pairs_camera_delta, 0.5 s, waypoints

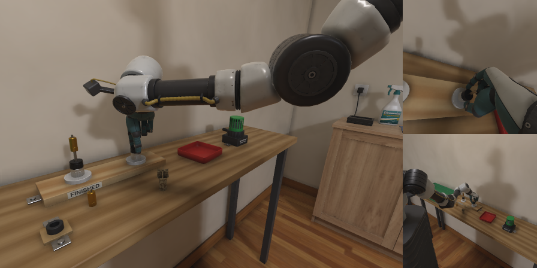R -191 36 562, -5 96 28, -39 -27 88, 16, tips 9 25 124, 20 68 125, 7 44 70, -10 40 63, -22 40 56. Base. Camera 1068, 4 -96 -28

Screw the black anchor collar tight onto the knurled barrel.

position x=+0 y=+0 z=+0 rotation rx=+0.0 ry=+0.1 rz=+0.0 grip=-13 thumb thumb_x=-8 thumb_y=+10 thumb_z=+0 index index_x=+9 index_y=-11 index_z=-1 middle middle_x=+0 middle_y=+0 middle_z=-1 ring ring_x=+0 ring_y=+0 ring_z=+0 little little_x=+0 little_y=+0 little_z=+0 | base forward=+0 left=+0 turn_left=+0.0
